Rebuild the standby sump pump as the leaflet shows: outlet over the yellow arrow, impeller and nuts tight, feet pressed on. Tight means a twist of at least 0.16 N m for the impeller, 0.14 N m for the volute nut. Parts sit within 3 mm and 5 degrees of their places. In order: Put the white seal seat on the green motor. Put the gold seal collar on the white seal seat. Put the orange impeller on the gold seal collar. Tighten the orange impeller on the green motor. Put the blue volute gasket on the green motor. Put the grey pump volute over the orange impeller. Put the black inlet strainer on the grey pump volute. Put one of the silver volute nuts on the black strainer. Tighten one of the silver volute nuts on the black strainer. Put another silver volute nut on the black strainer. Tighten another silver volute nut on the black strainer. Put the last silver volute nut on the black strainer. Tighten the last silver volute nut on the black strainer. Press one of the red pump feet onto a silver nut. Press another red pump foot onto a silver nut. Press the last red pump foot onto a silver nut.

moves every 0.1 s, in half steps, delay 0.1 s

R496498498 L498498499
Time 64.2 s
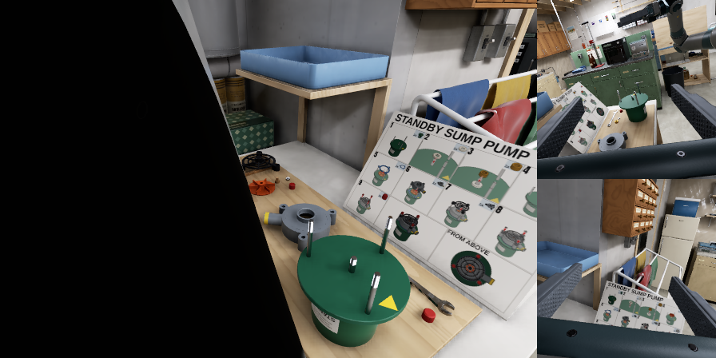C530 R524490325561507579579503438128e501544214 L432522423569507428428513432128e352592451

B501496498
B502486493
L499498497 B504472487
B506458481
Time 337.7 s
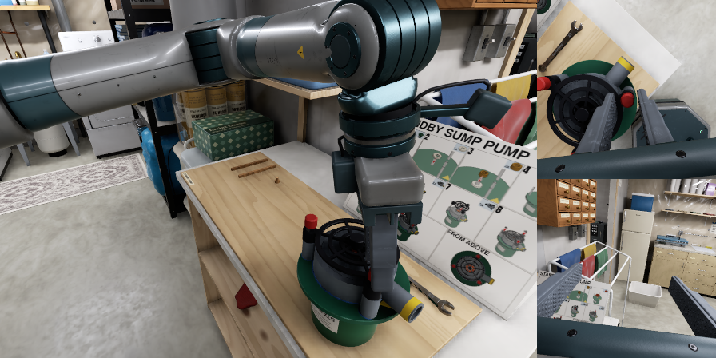C530 R562490260574507567567503426128e521543154 L535572310518598497486500401032e477515383

L488450499499500496500
L472422496498502485500
L453404491497506474540
L432402483493508465540
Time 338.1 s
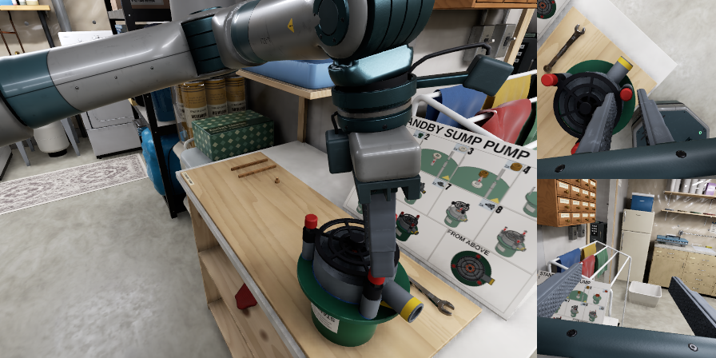C530 R563490259574507567567503426128e521543154 L532562309524597496485500401039e474509385

L415412476493510459540
L402428471491510458521
L396440465491512458500
L398458465493510467500
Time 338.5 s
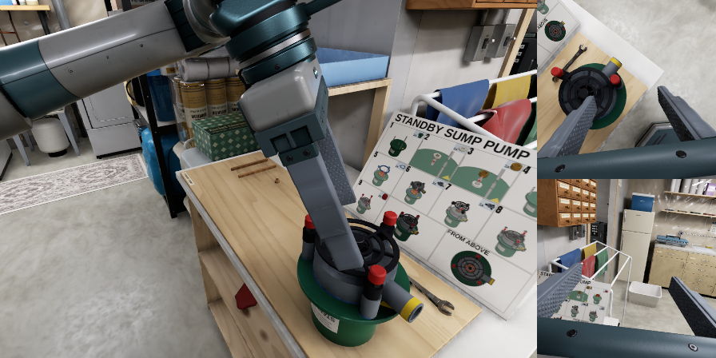C530 R562490260574507567567503426128e521543154 L517549305546588490479500402090e467501393

L411476471492508475500
L435496480496504486500
L460510489
L481512495
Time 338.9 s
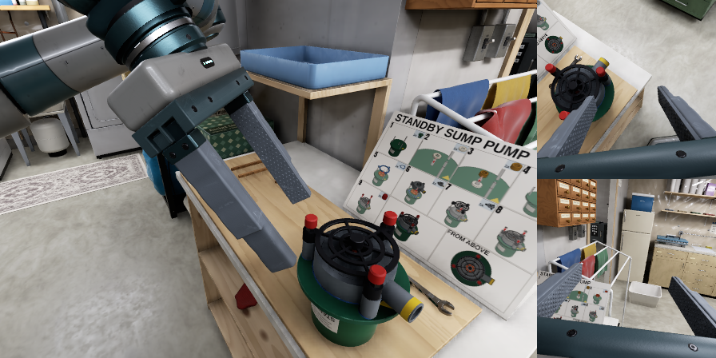C530 R562490259574507567567503426128e521543154 L506546301556582486476500403090e465499395

hold
hold
L496500501
hold
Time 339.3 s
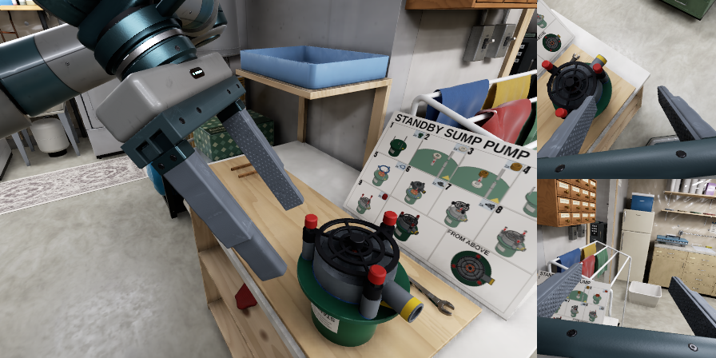C530 R562490259574507567567503426128e521543154 L505547301555582486476500403090e465500395

hold
hold
hold
hold
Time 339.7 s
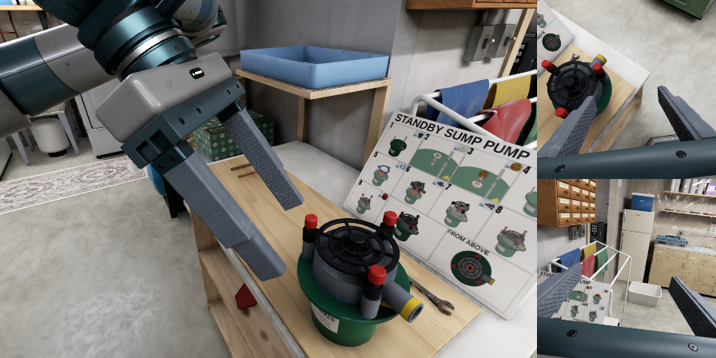C530 R562490259574507567567503426128e521543154 L505548301555582486476500403090e465500395

hold
hold
hold
hold
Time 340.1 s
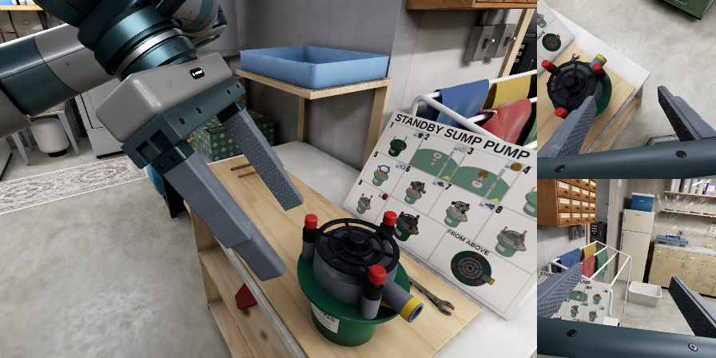C530 R562490259574507567567503426128e521543154 L505548301555582486476500403090e465500395

done
